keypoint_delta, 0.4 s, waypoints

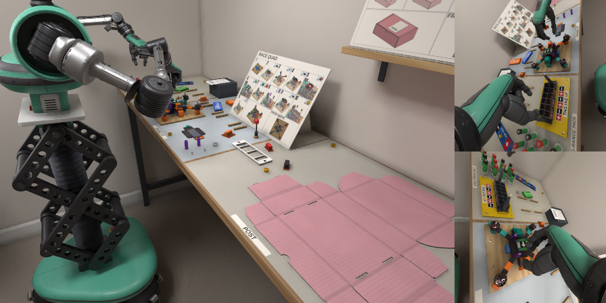R -251 369 1257, -1 100 0, 19 1 98, 26, tips 15 26 124, 24 67 125, 6 67 126, -10 40 66, -21 39 60. L -434 309 1526, 0 100 0, -92 0 38, 21, tips 15 -22 125, 15 -72 126, 6 -43 74, -10 -40 66, -22 -39 60. Base. Camera 494, 0 47 88, 100 1 0

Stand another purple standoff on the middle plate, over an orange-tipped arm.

R567510370510500499492500501t500500500i500500500m500500500r500500500l500500500 L500500499496500503504500499t500500500i500500500m500500500r500500500l500500500 B500500500
